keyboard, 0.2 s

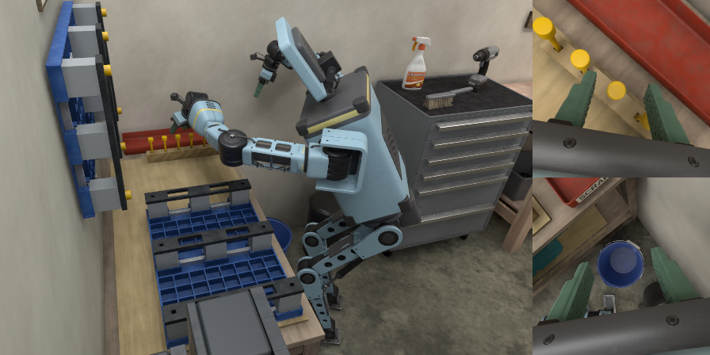R -2 746 1805, -37 93 4, 11 0 99, 61. L -323 822 1552, -46 79 41, 66 0 75, 51. Base. Camera 974, 3 56 83, 100 -5 0

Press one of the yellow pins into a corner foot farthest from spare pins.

L> x17
